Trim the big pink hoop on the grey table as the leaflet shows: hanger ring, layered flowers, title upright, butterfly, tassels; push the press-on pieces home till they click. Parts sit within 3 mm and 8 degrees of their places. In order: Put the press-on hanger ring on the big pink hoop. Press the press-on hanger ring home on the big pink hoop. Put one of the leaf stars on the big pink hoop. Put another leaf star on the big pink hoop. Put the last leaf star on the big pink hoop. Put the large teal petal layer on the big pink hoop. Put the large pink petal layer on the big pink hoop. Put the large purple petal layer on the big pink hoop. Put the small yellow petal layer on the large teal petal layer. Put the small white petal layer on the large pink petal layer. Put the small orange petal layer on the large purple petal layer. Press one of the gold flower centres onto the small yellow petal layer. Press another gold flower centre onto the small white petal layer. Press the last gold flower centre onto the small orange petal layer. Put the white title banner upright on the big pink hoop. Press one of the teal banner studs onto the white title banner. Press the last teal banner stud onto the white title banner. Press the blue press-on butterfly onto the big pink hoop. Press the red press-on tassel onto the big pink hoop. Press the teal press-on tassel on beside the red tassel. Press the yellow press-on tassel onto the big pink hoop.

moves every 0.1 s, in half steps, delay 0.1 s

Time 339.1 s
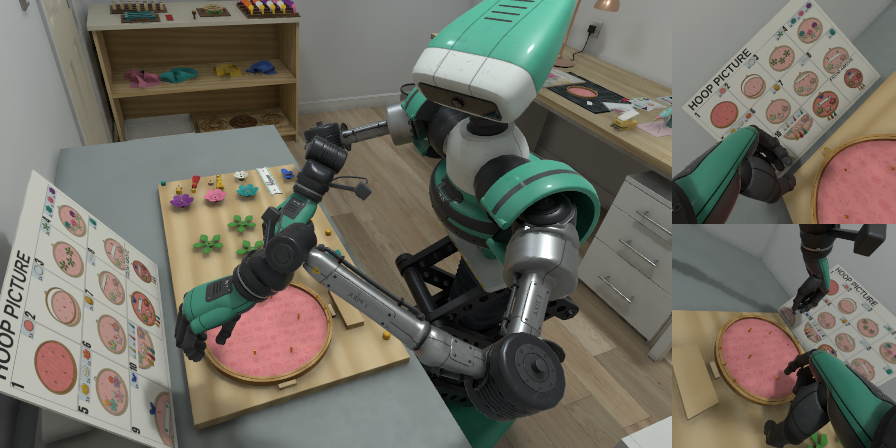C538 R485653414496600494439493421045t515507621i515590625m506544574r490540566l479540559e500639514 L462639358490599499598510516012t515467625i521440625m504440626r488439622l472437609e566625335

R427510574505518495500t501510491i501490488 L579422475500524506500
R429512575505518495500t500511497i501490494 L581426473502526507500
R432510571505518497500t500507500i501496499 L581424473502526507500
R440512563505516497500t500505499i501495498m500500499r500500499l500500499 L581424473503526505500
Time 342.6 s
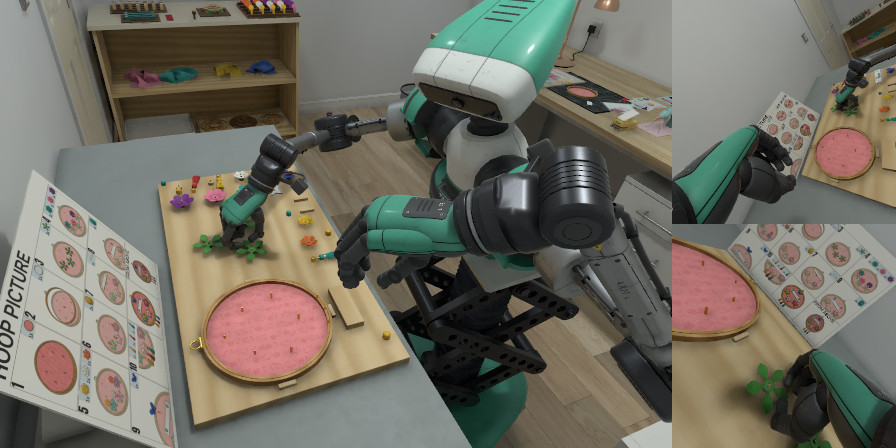C538 R459667440500600500423500437007t517531606i518562608m506543574r490540566l479539560e505642533 L517587342476597511588526461012t515467625i521440625m504440626r488439622l472437609e604608329

Rt500503500i500495500
Rt500504500i500495500
Rt500500499i500499499
Rt500502498i501496497m500500499r500500499l500500499
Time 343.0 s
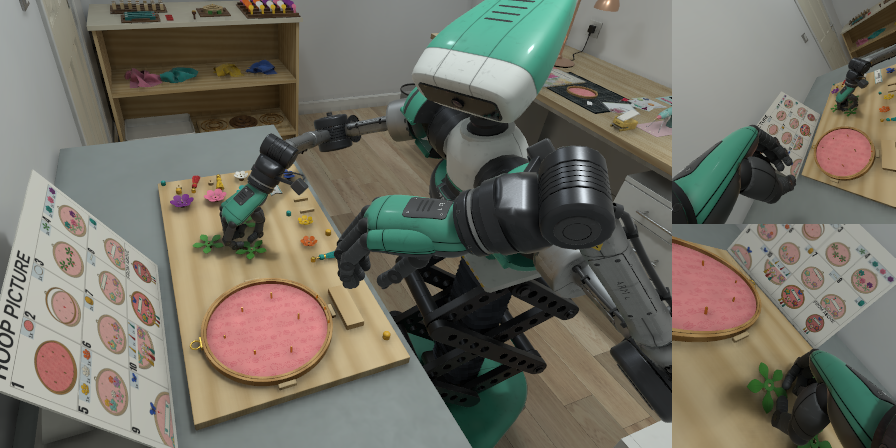C538 R459667440500600500423500437003t517533607i518558609m506543574r490540566l479539560e505642533 L517587342476597511588526461012t515467625i521440625m504440626r488439622l472437609e604608329

Rt500503497m500500497r500500497l500500497
Rt501505498i501495498
Rt500504498m500500497r500500497l501500497
Rm500500497r500501498l501501498
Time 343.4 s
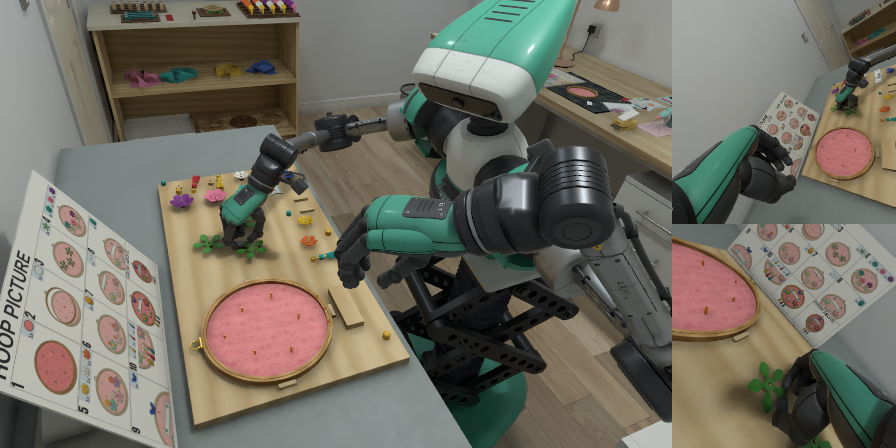C538 R459667440500600500423500437002t518533606i518558608m506543572r490540563l478539557e505642533 L517587342476597511588526461012t515467625i521440625m504440626r488439622l472437609e604608329

Ri501494497m500500497r500501498l501501498
hold
Rt500506497i501493496m500500497r500500497l500500498
R500490500
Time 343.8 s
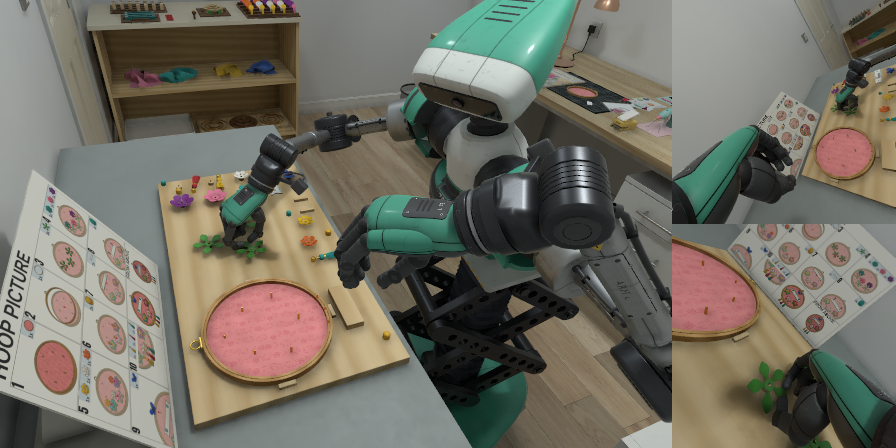C538 R459667440500600500423500437002t518533607i519557609m506543569r490541561l479540555e505642533 L517587342476597511588526461012t515467625i521440625m504440626r488439622l472437609e604608329

R500472498m500500497r500501497l500500498
R509458482
R520454456m500501497r500501498l500501498
R531464429
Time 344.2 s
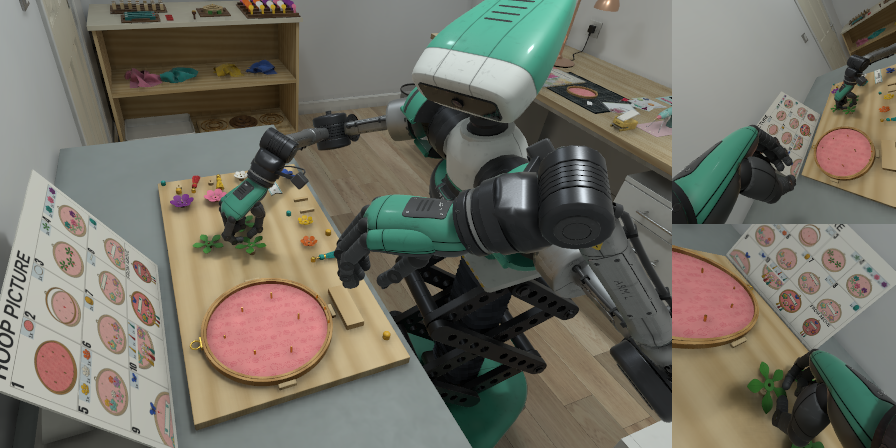C538 R460662439500600500423500437002t518533607i518557609m506543565r490541558l479540553e504640531 L517587342477597511588526461012t515467625i521440625m504440626r488439622l472437609e604608329

R535480412502500500500
R539494405m500501499r500501499l500501499e485498414
R540498403e491500413
R539500405e497496415
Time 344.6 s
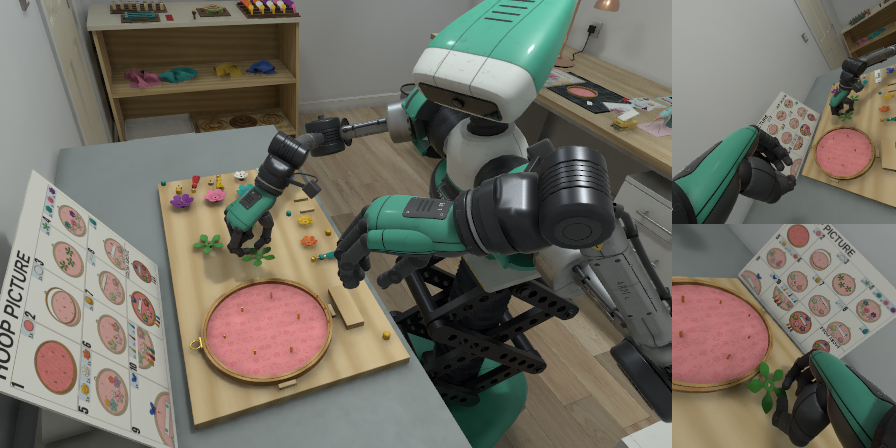C538 R467657421500600500423500437003t518533607i518557609m506545563r490542556l478541551e500638516 L517587341477597511588526461012t515467625i521440625m504440626r488439622l472437609e604608329

R539498405e498478421
R541498403e499466423
R541498405e504468420
R539500407e508462421
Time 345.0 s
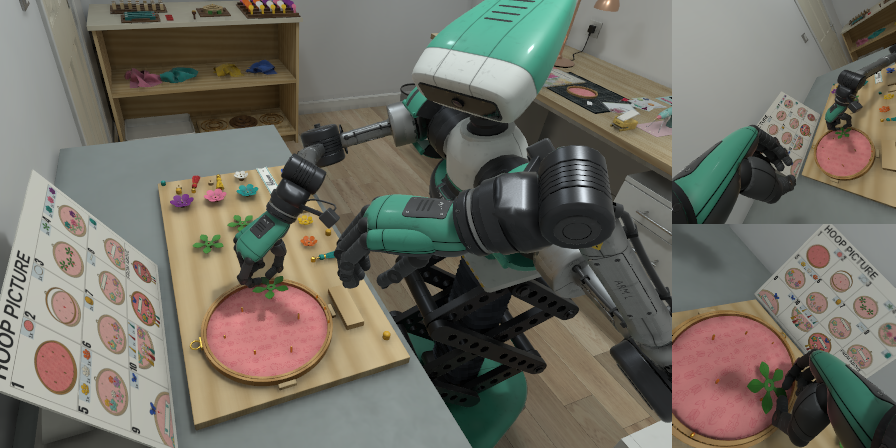C538 R475657401500600501423501437003t518533607i518557609m506545563r490542556l478542551e499633498 L517587342476597511588526461012t515467625i521440625m504440626r488439622l472437609e604608329

R539500407e512452422
R534504418e515450434
R527514437e515462450
R516520463e509476471
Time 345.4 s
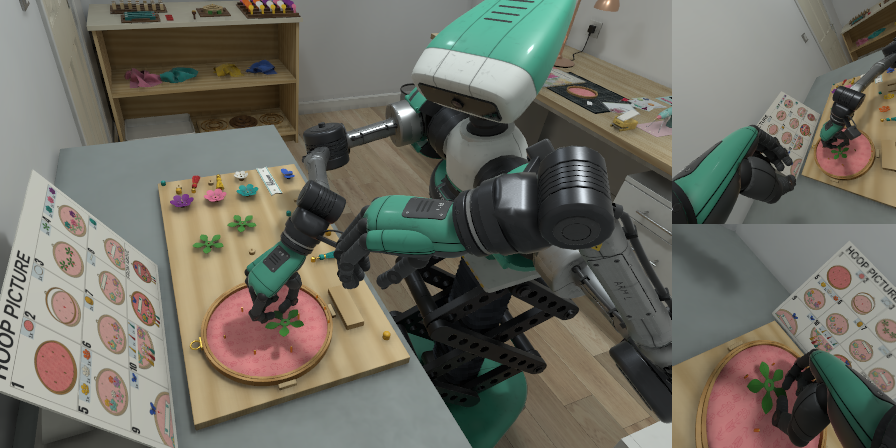C538 R483657381500600501423501437003t518533607i518557609m506545563r490542556l478542551e502624481 L517587341477597511588526461012t515467625i521440625m504440626r488439622l472437609e604608329

R506524485e502490490
R500518498e498496501
hold
hold
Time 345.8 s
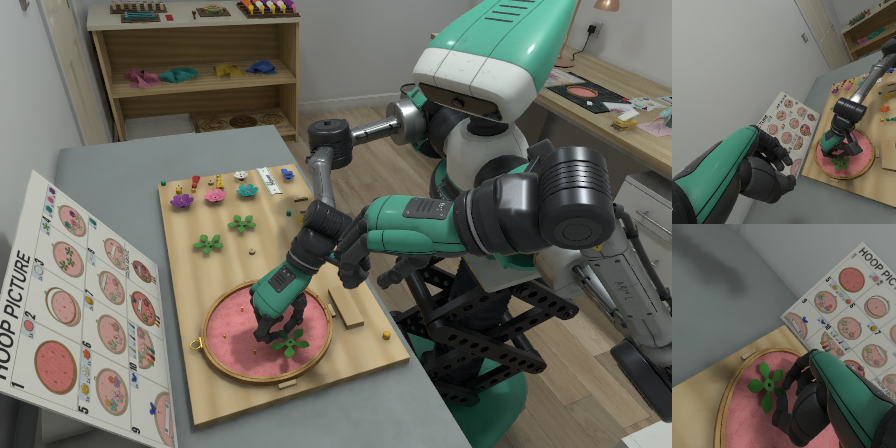C538 R485662376500600501423500437003t518533607i518557609m506545563r490542556l478542551e503621477 L517587342477597511588526461012t515467625i521440625m504440626r488439622l472437609e604608329

hold
hold
hold
R502504500
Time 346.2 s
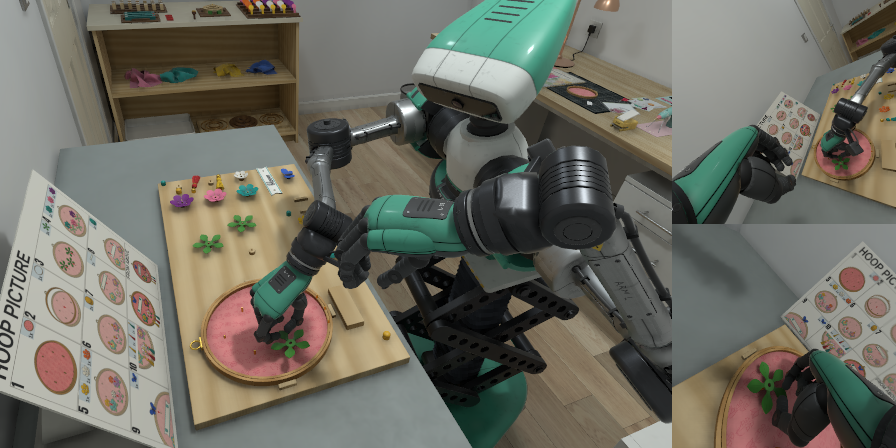C538 R485662376500600500423500437003t518533607i518557609m506545563r490542556l478542551e503621478 L517587342476597511588526461012t515467625i521440625m504440626r488439622l472437609e603608329

R502508499e500492500
R502512499e500488500
R502512500e500490502
R502516500
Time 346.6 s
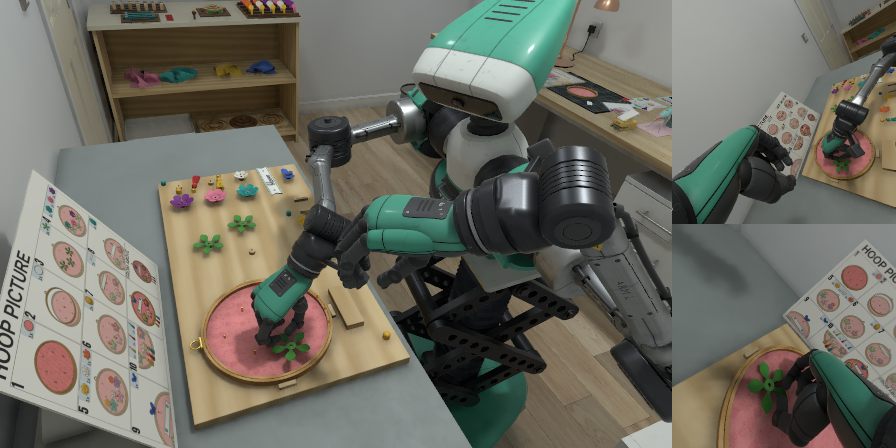C538 R486664376500600500423500437003t518533607i518557609m506545563r490542556l478542551e503620478 L517587341476597511588526461012t515467625i521440625m504440626r488439622l472437609e604608329

R500516502
R500510500
R500504500
hold
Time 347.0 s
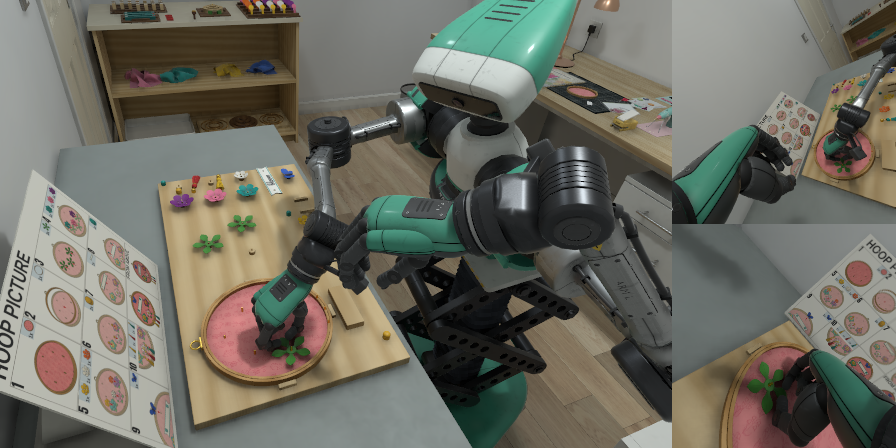C538 R486667376500600500423500437003t518533607i518557609m506545563r490542556l478542551e503620478 L517587341477597511588526461012t515467625i521440625m504440626r488439622l472437609e604608329

hold
hold
Rt500505497i501495496m500500501l500499501
Rt500500498i500501498m500499505r500499504l501498503
Rt500495499i499508499m500497508r500498508l501498506
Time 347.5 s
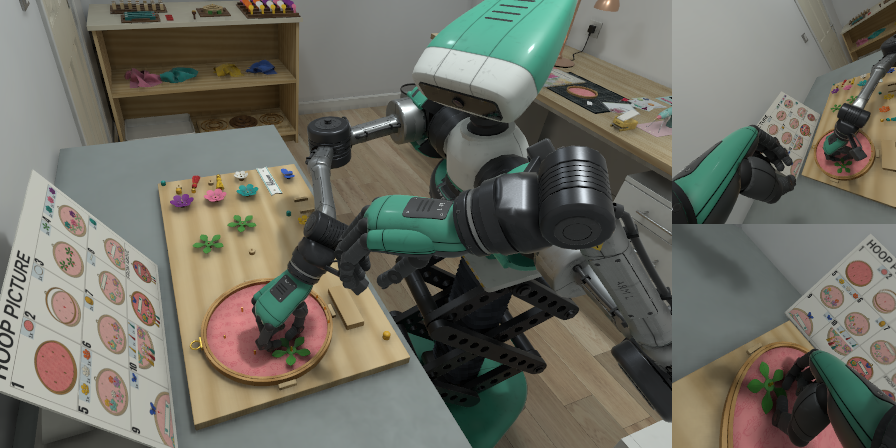C538 R486667376500600500423500437003t518533607i518557608m506545563r490542556l478542551e503620478 L517587342476597511588526461012t515467625i521440625m504440626r488439622l472437609e604608329

Rt500492501i499510500m500499507r500498508l501498507
R500496500t500492502i499509501m500500504
R500492502t499496500m500501504
R499476504t500499499r500500502l500500502
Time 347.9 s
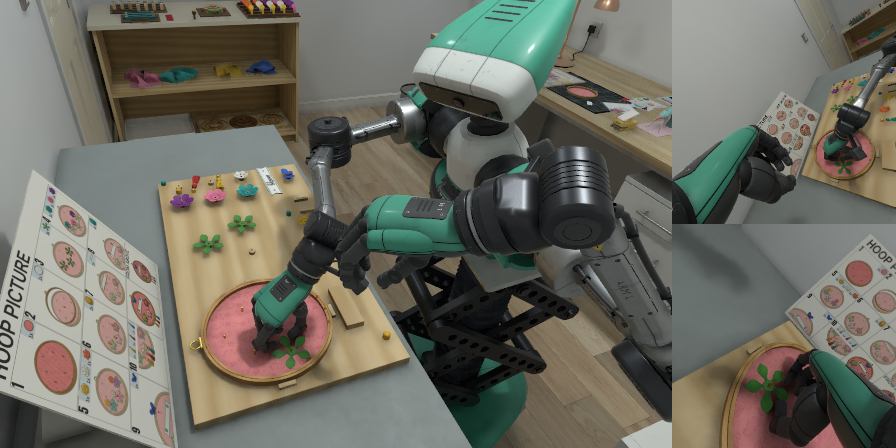C538 R485667376500600500423500437014t517526607i517567608m506543571r490540564l479539558e503620478 L517587341476597511588526461012t515467625i521440625m504440626r488439622l472437609e604608329

R493458513t500501499l500500501e491468510
R472456538m500500501e482458539
R450466568
R437480585
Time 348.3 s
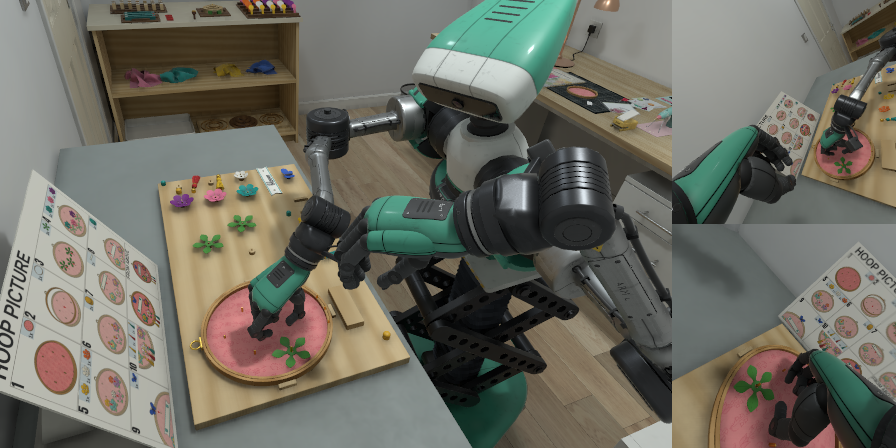C538 R483660380500600500423500437016t517525606i517568608m506544574r490540566l479539560e501615481 L517587341477597511588526461012t515467625i521440625m504440626r488439622l472437609e604608329

R433494590
R431498592
R431498592
R433498592
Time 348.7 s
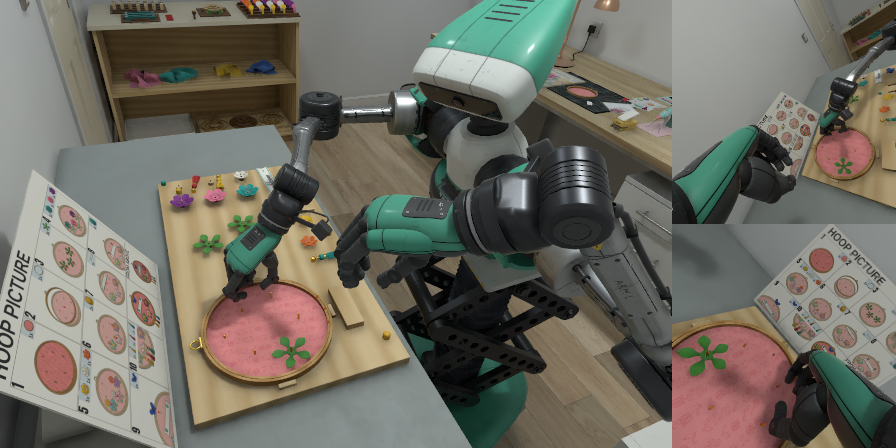C538 R469658398500600500423500437015t517526606i517568608m506544574r490540566l479539560e496613499 L517587342476597511588526461012t515467625i521440625m504440626r488439622l472437609e604608329

R433498592
R431498592
R431498592500498500500
R431500592
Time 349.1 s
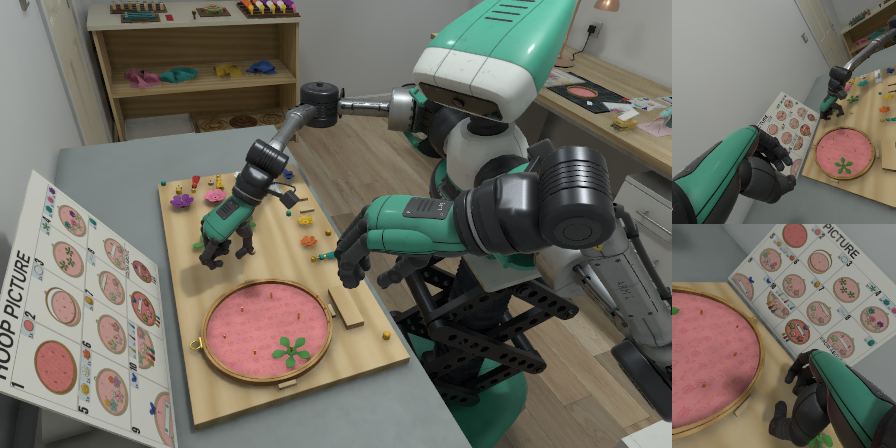C538 R454657418500600500423500436015t517526606i517568608m506544574r490540566l479539560e496614516 L517587342476597511588526461012t515467625i521440625m504440626r488439622l472437609e604608329

R433498590
R439500583
R449504571
R466512545
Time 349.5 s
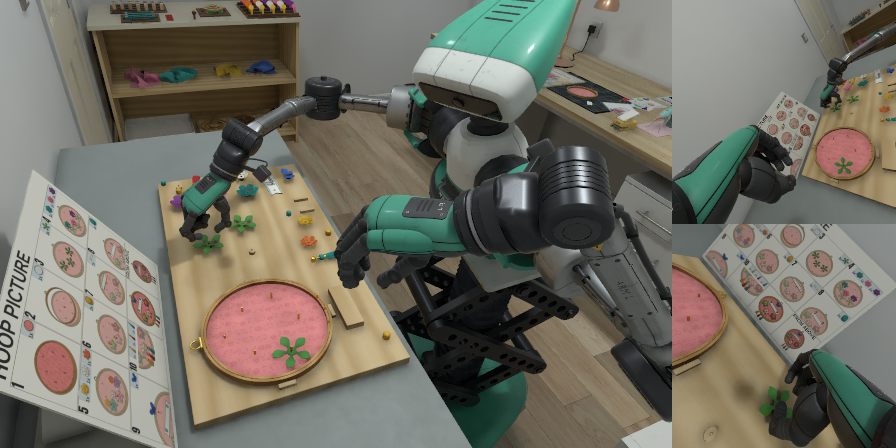C538 R440657437500600500423500436015t517526606i517568608m506544574r490540566l479539560e498615528 L517587342476597511588526461012t515467625i521440625m504440626r488439622l472437609e604608329

R482516522
R494512507
R500504502
hold
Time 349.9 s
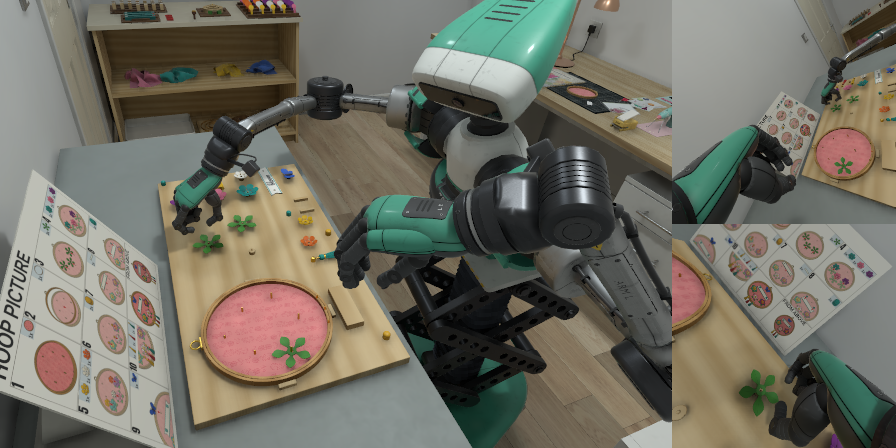C538 R435660443500600500423500436015t517526606i517568608m506544574r490540566l479539560e499617531 L517587342477597511588526461012t515467625i521440625m504440626r488439622l472437609e604608329

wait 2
R500510500
R502522499500502500500
R502528499
R502524500
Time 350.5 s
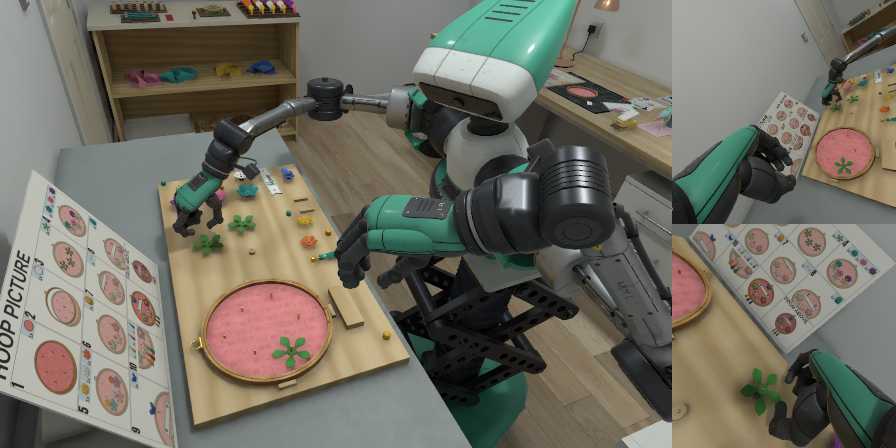C538 R435662443500600500423500436015t517526606i517568608m506544574r490540566l479539560e499618531 L517587342476597511588526461012t515467625i521440625m504440626r488439622l472437609e604608329

R500518500
R500510500
R500504500
hold
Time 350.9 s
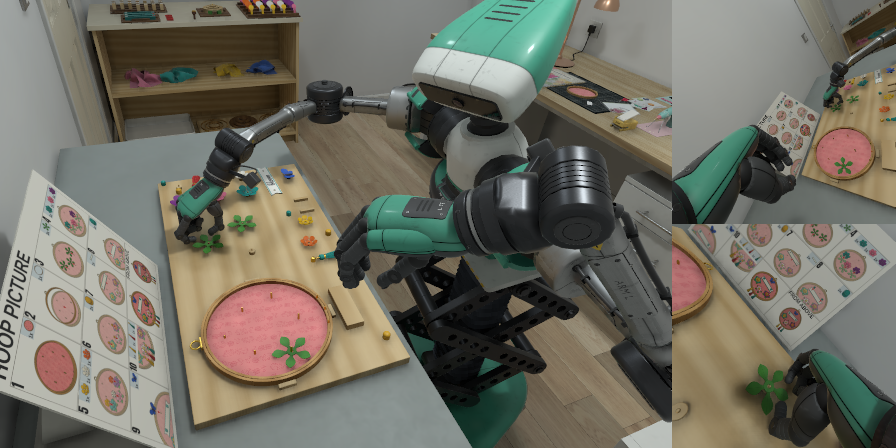C538 R435667443500600500423500437015t517526606i517568608m506544574r490540566l479539560e499619531 L517587342476597511588526461012t515467625i521440625m504440626r488439622l472437609e604608329

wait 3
Rt500505500i500495500
hold
Ri500495500
Rt500502500i501495500
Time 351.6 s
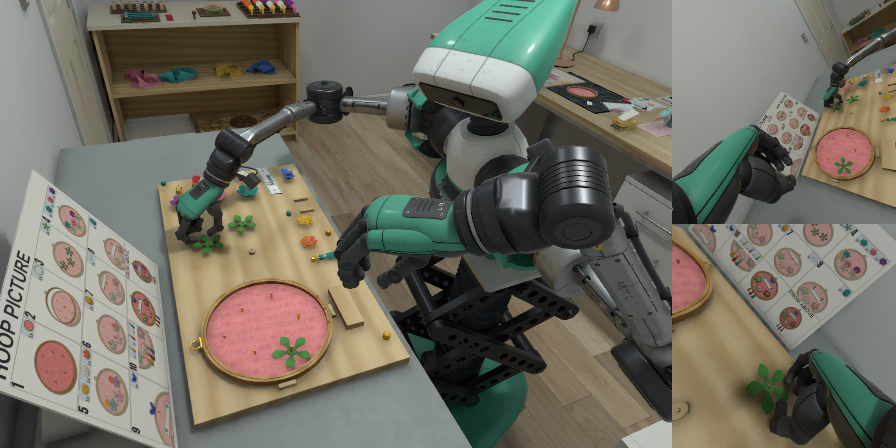C538 R435667443500600500423500437010t517529606i517565608m506544574r490540566l479539560e499619531 L517587342476597511588526461012t515467625i521440625m504440626r488439622l472437609e604608329

Ri501495500
Rt500502500i501495500
Rt500503500i500495500
Rt500504500i500495500
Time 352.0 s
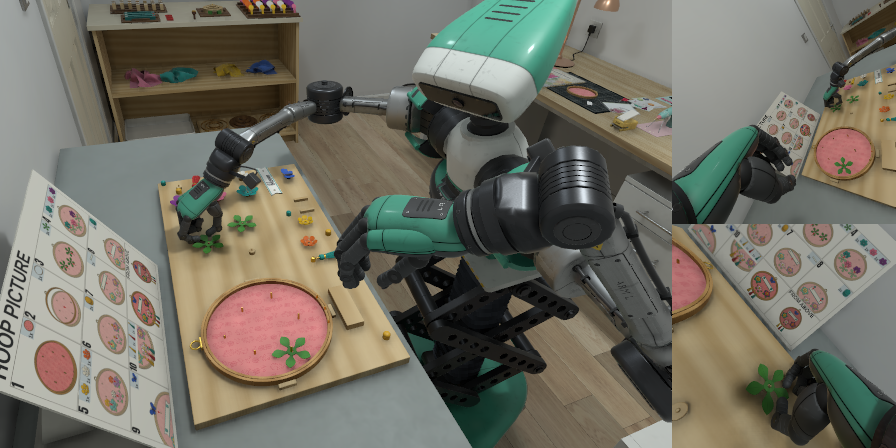C538 R435667443500600500423500437005t517531606i519559608m506544574r490540566l479539560e499619531 L517587342476597511588526461012t515467625i521440625m504440626r488439622l472437609e604608329

Rt500500499i500498499
Rt501502498i501496497m500500499r500500498l500500499
Rt501505497i501494496m500500497r500500497l501500497
Rt501506497i501494496
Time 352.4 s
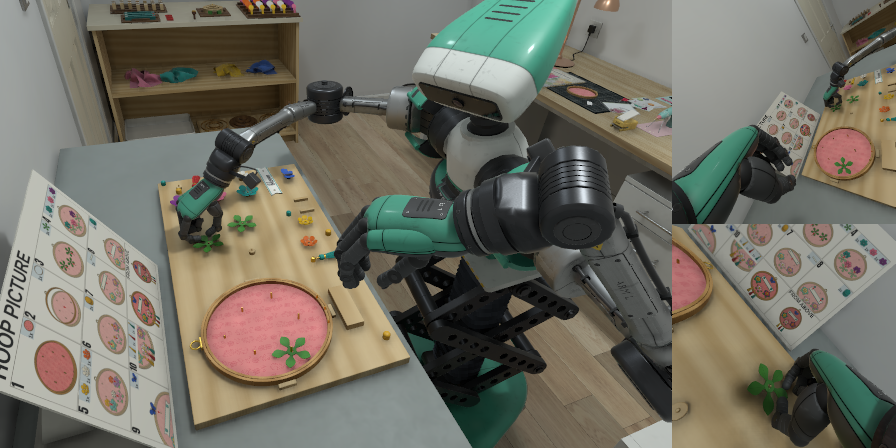C538 R435667443500600500423500437004t517532607i518558609m506544574r490540566l479539559e499619531 L517587342476597511588526461012t515467625i521440625m504440626r488439622l472437609e604608329

Rm500500497r500500497l501501497
Rm500500497r500500497l501500497
Rm500500497
Rm500500497r500500497l500500498
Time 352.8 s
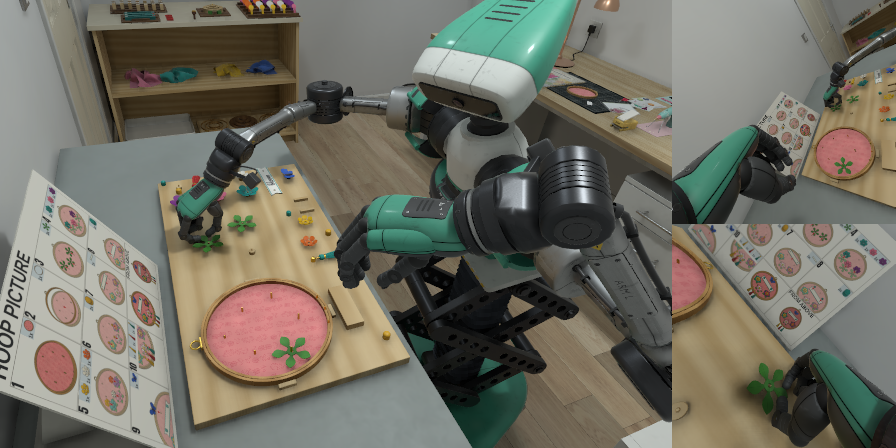C538 R435667443500600500423500437004t518532607i518558608m506544570r491540562l479540556e499619531 L517587342476597511588526461012t515467625i521440625m504440626r488439622l472437609e604608329

hold
R502488500m500500497r499500497l500500498
R502470499
R516456486t500505498m500500497r500501498l500501498
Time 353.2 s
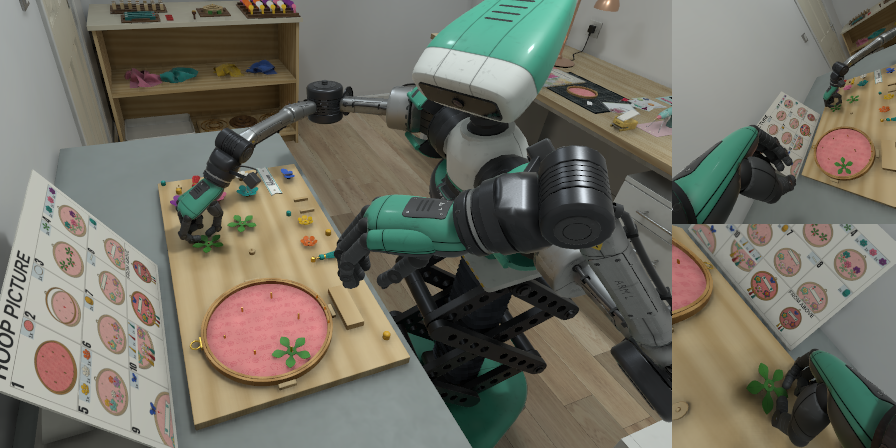C538 R435666444500600500423500437003t518533606i518558608m507544567r491540559l479539553e499619531 L517587342477597511588526461012t515467625i521440625m504440626r488439622l472437609e604608329

R538456464t500504498i501494497m500501498l500501499
R560466445t500503498i501495498m500501500r500502500l500501500
R571482434500502500500m500500502r499502501l500501501
R576494429
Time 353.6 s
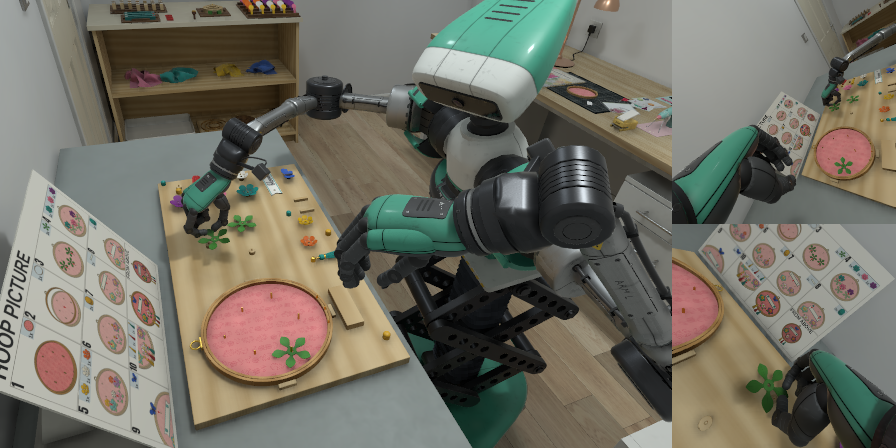C538 R442657437500600500423500436003t518533606i518558608m507545564r490541557l479540552e498616529 L517587342476597511588526461012t515467625i521440625m504440626r488439622l472437609e604608329

R577498427500502498500
R577500427m500500501r500500501l500499501
R578500429500502500500
R578500429
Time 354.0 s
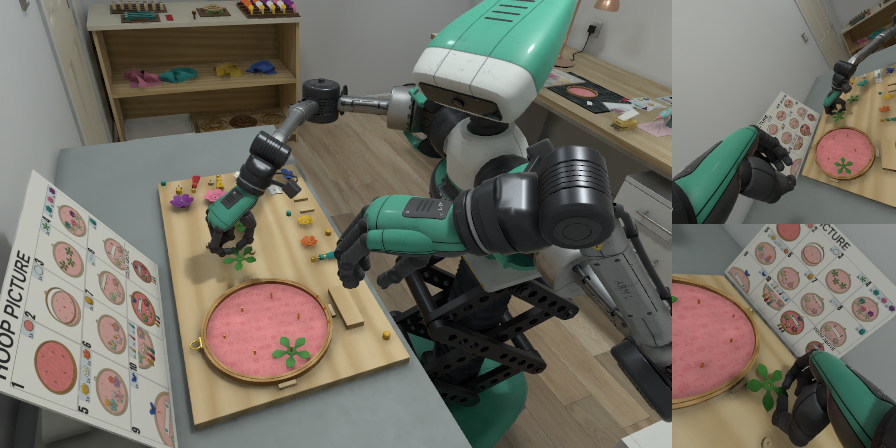C538 R459657421500600500422500438002t518534606i518558609m507544566r490542558l478541553e496615520 L517587342477597511588526461012t515467625i521440625m504440626r488439622l472437609e604608329

R579500427500502500500
R577500427
R576500429
R567504439500502500500
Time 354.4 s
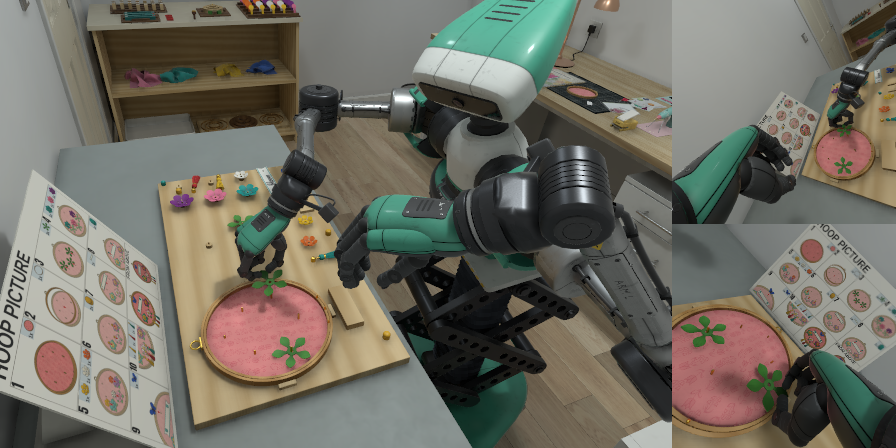C538 R475657406500600500421500439002t518534606i518558609m507544566r490542559l478540553e495614507 L517587342477597511588526461012t515467625i521440625m504440626r488439622l472437609e604608329

R554512450
R535518468
R516524486
R505518497
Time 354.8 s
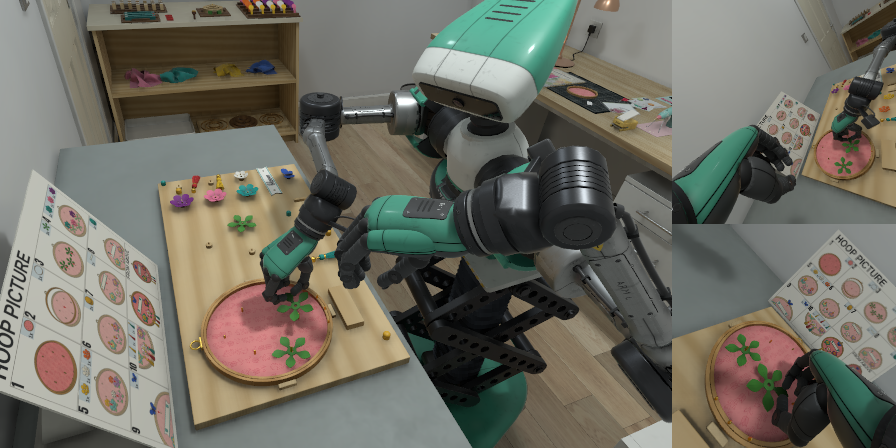C538 R487659395500600500420500440002t518534606i518558609m507544566r490542559l478540553e497614495 L517587341476597511588526461012t515467625i521440625m504440626r488439622l472437609e604608329

R500508500
hold
hold
hold
hold
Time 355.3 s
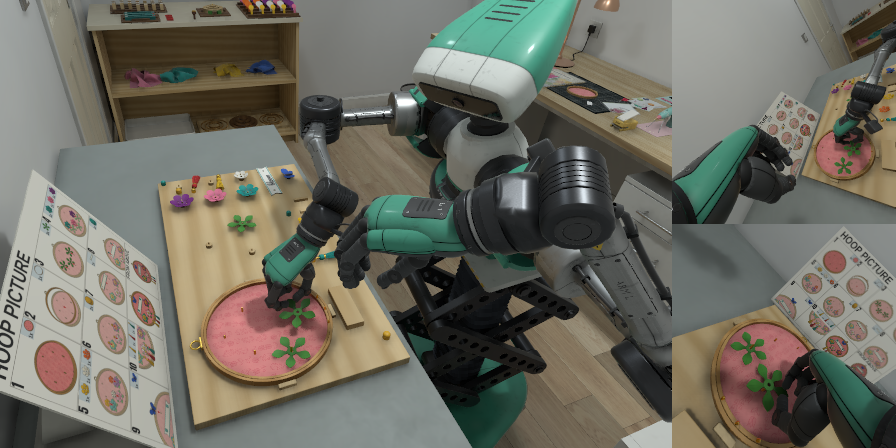C538 R488662394500600500420500439002t518534606i518558609m507544566r490542559l478540553e497615495 L517587341476597511588526461012t515467625i521440625m504440626r488439622l472437609e604608329

R501502502500496502500
R501506504498492501500
R501510504498494501500
R500514502
R500516500
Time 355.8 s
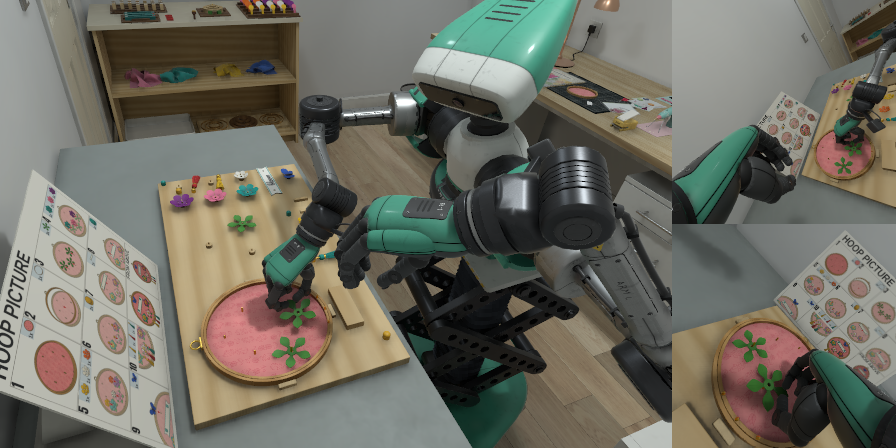C538 R488663395499600499423499437002t518534606i518558609m507544566r490542559l478540553e497616497 L517587342476597511588526461012t515467625i521440625m504440626r488439622l472437609e604608329

R500516500
R500510500
hold
hold
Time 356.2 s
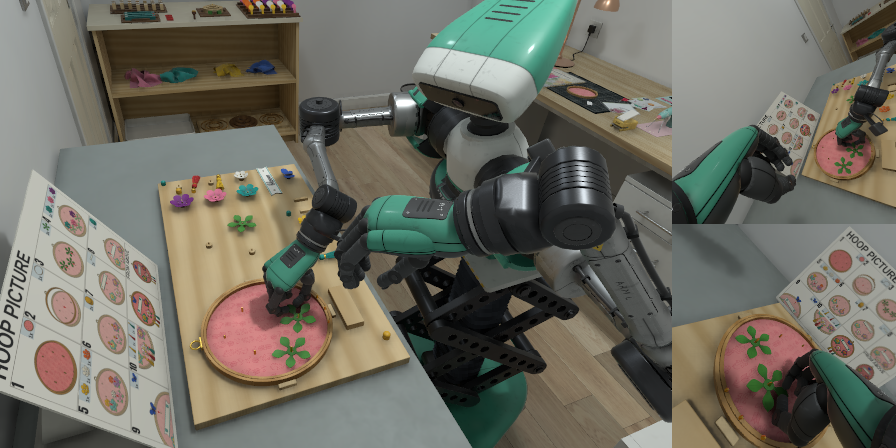C538 R487666395499600499423498436002t518534606i518558609m507544566r490542559l478540553e497617497 L517587341476597511588526461012t515467625i521440625m504440626r488439622l472437609e604608329

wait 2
R502500500t500501499i501497498
Rt501500500i500499500
Rt500499500i500501500
R500498500t500498500i500502500
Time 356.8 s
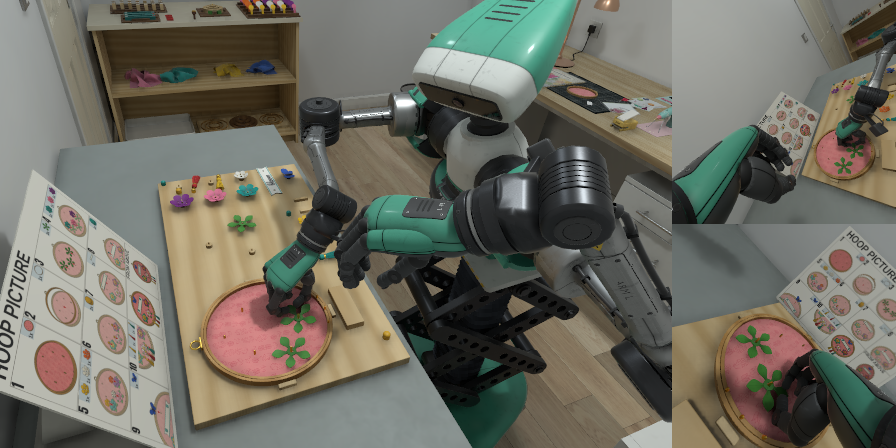C538 R488666395499600499423498437002t518534606i518558609m507544567r490542559l478540553e497617497 L517587342476597511588526461012t515467625i521440625m504440626r488439622l472437609e604608329

Rt500497500i500503500
R500494500t500496500i500504500
R499478504t499492501i498511499m500500503r500500502l500500502
R495462511t499495501i498511499m500499505r500499505
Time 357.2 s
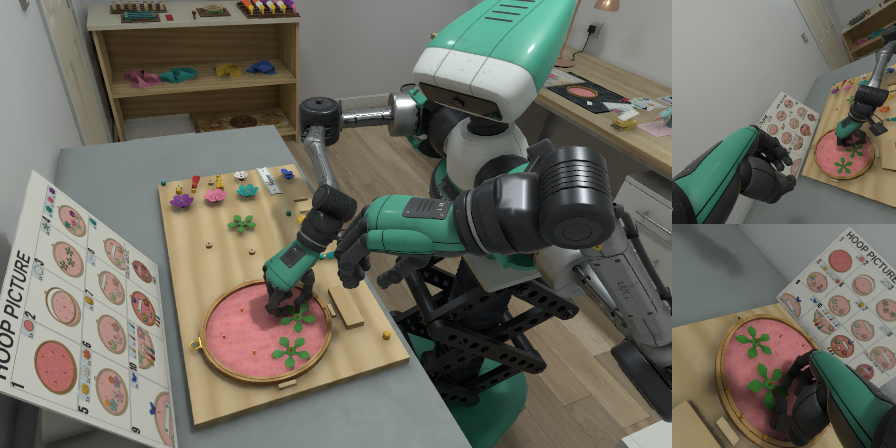C538 R488666395499600499423499437008t518530606i519562609m507544567r490542559l478540554e497617497 L517587341476597511588526461012t515467625i521440625m504440626r488439622l472437609e604608329

R478460538i498507499m500500505
R462468569i500500499m500500504r500498503l500500502
R453482587i500498500m500500503r500500502
R449492592500500498500i500498500r500500502
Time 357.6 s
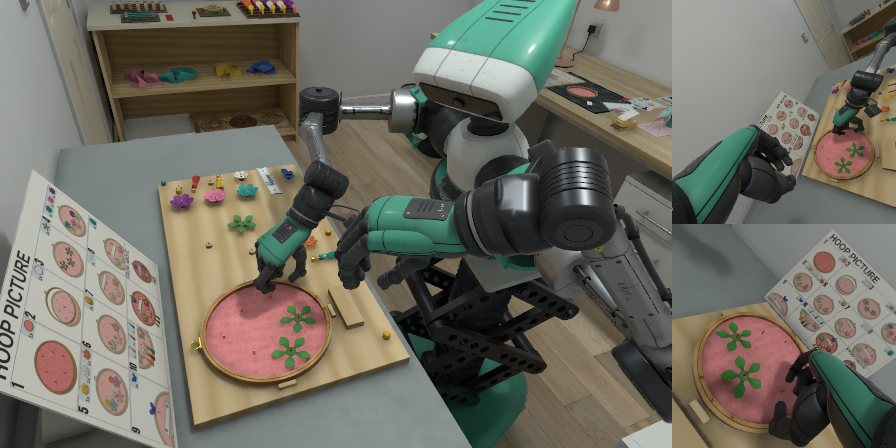C538 R482658405499600499423498437016t517525607i517570607m507544573r490540564l478540556e496614505 L517587341476597511588526461012t515467625i521440625m504440626r488439622l472437609e604608329

R449498594l501500502
R449498592
R449498592
R447498594
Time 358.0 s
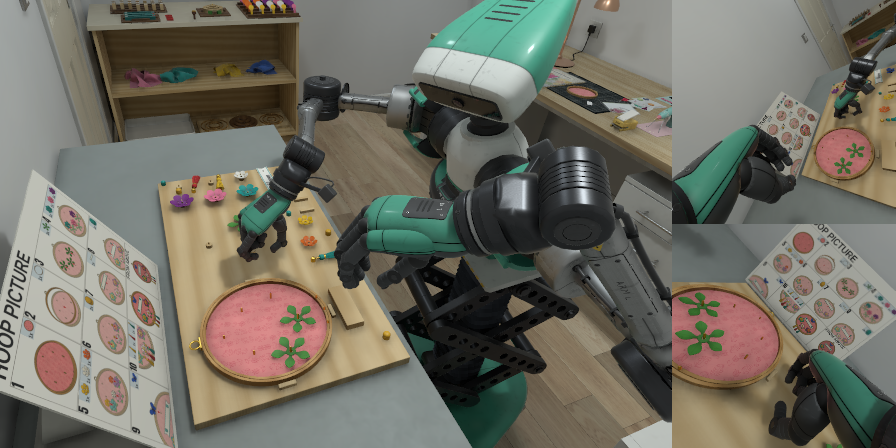C538 R471658425499600499423499437015t517526607i517568608m507543574r490541566l479540558e497614524 L517587341476597511588526461012t515467625i521440625m504440626r488439622l472437609e604608329

R447498594l500499501
R449500594502500499500
R449500592
R450498590
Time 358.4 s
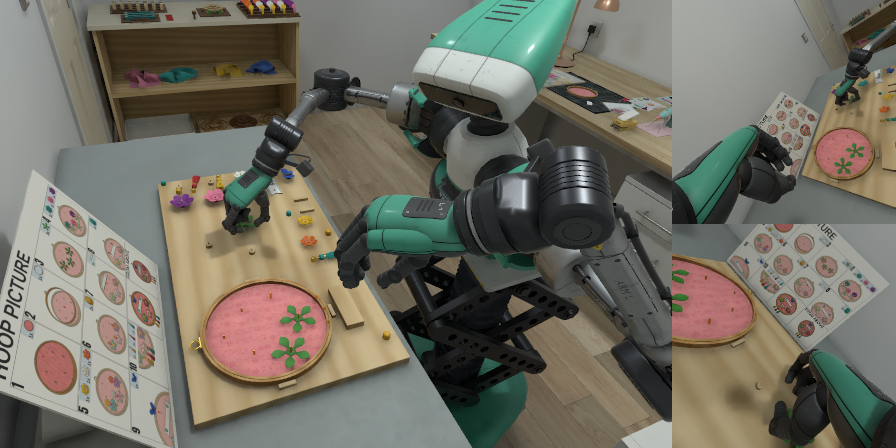C538 R460658445500600500423500437015t517526607i517568608m507543574r490541566l478539559e503615541 L517587342476597511588526461012t515467625i521440625m504440626r488439622l472437609e604608329

R454500581
R462504569
R476512543
R489516520
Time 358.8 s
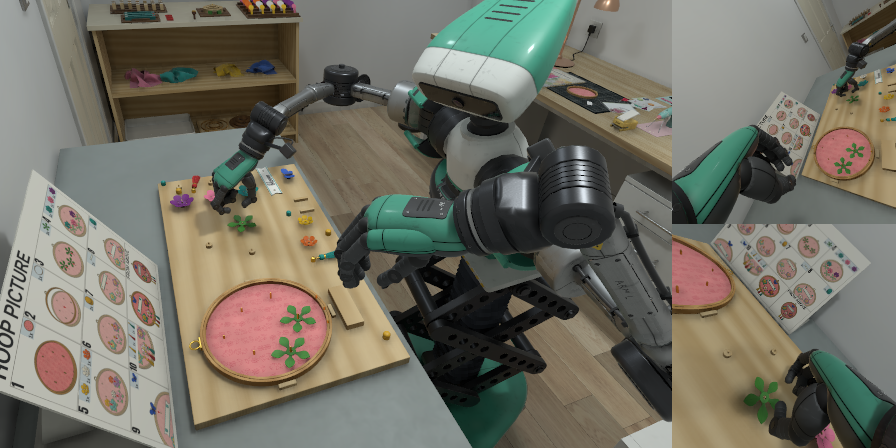C538 R451658461500600500423500437015t517526607i517568608m507543574r490541566l478539559e509615551 L517587342476597511588526461012t515467625i521440625m504440626r488439622l472437609e604608329

R497512505
R500504502
hold
hold
hold
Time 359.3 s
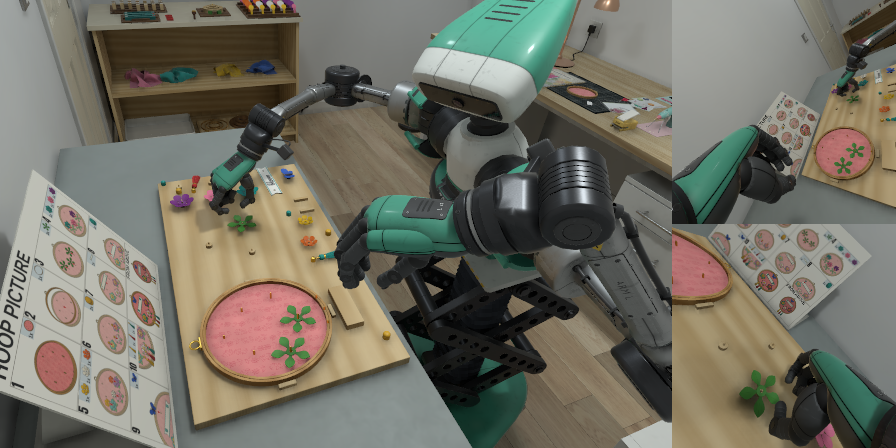C538 R450660462500600500423500437015t517526607i517568608m507543574r490541566l478539559e510616553 L517587342476597511588526461012t515467625i521440625m504440626r488439622l472437609e604608329

R502510500
R501522502
R501526502
R500522502
R500516500
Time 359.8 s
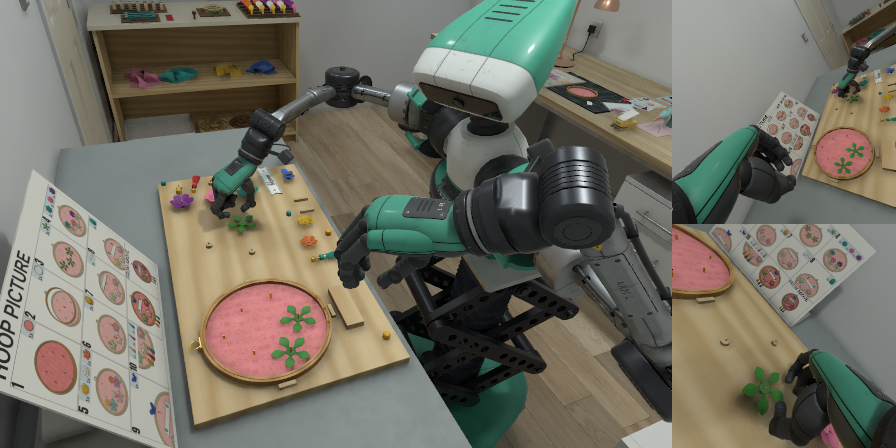C538 R450664463500600500423500437015t517526607i517568608m507543574r490541566l478539559e510617553 L517587342476597511588526461012t515467625i521440625m504440626r488439622l472437609e604608329

R500512500
hold
hold
hold
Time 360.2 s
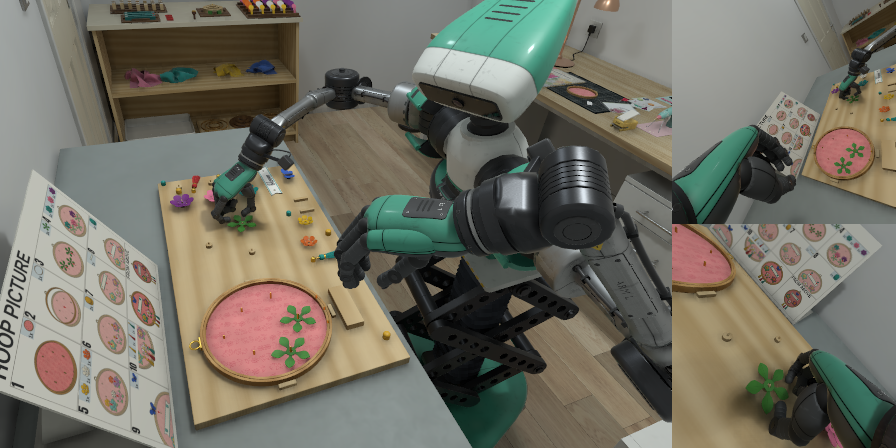C538 R450667463500600500423500437015t517526607i517568608m507543574r490541566l478539559e510618553 L517587342476597511588526461012t515467625i521440625m504440626r488439622l472437609e604608329

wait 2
Rt500505499i500495500
hold
Ri501495500
Rt500502500i501495500
Ri501495500
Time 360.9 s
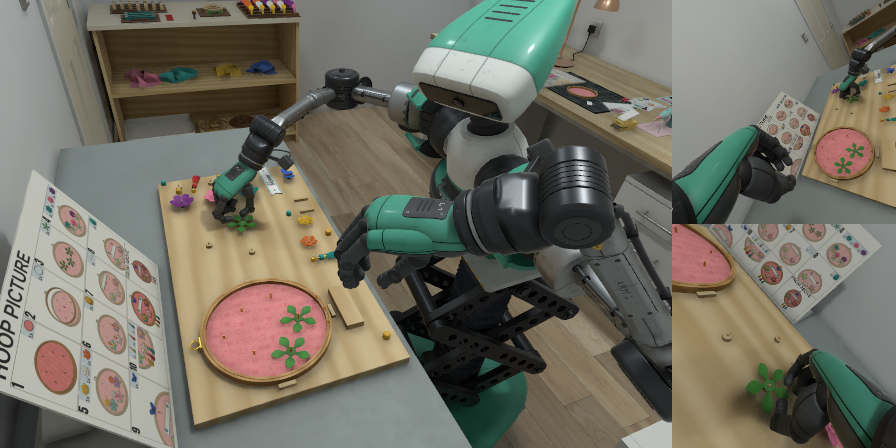C538 R450667463500600500423500437009t517530606i518564608m507543574r490541566l478539559e510618553 L517587342476597511588526461012t515467625i521440625m504440626r488439622l472437609e604608329

Rt500501500i500495500
Rt500503500i500495500
Rt500504500i500495500
Rt500503500i500499500
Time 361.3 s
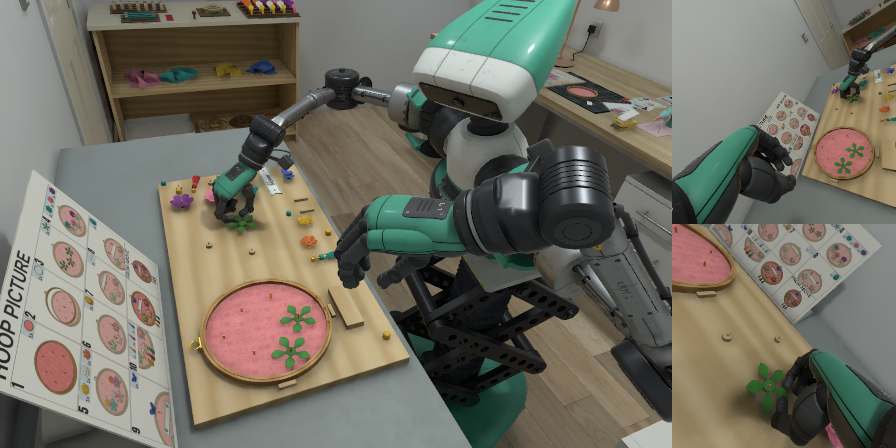C538 R450667463500600500423500437004t517532606i518558608m507543574r490541566l478539559e510618553 L517587342476597511588526461012t515467625i521440625m504440626r488439622l472437609e604608329

Rt501501499i501498498
Rt501503498i501496497m500500498r500500498l501500498
Rm500500497r500500497
Rt500504498i501495498m500500497l501500497
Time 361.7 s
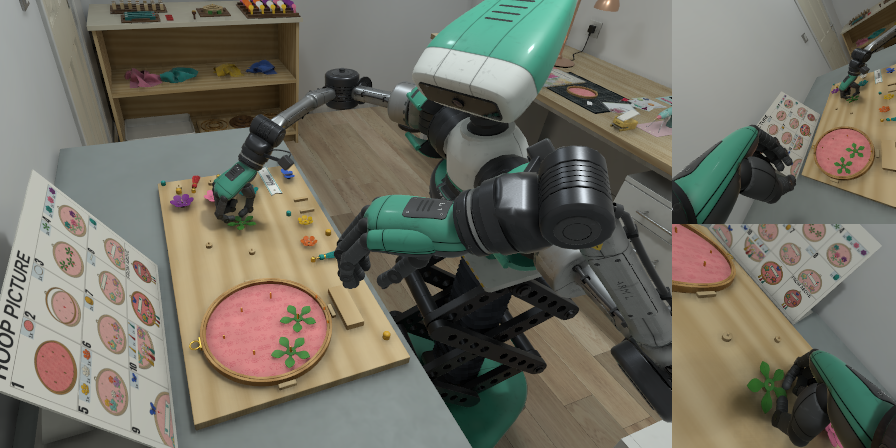C538 R450667463500600500423500437003t518533607i519557608m507543574r490540565l479539559e510618553 L517587342476597511588526461012t515467625i521440625m504440626r488439622l472437609e604608329

Rt500505497m500500497r500500497
Ri501494497m500500497r500500497l500500498
Rt500506497i501493497m500500497l500500498
Ri501493496m500500497r500500497l501501498
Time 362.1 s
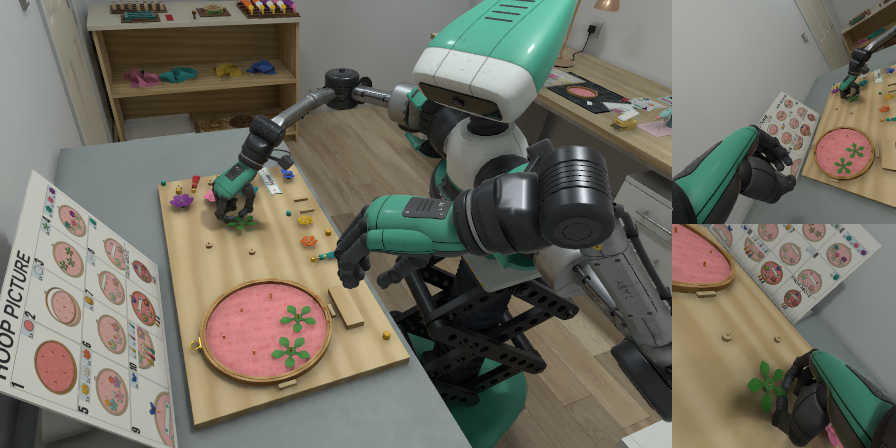C538 R450667463500600500423500437002t518533607i519557608m507544569r490540562l479539556e510618553 L517587342476597511588526461012t515467625i521440625m504440626r488439622l472437609e604608329

R500488498
R502470499m500500497r500501497l500501498
R509456480
R521454452
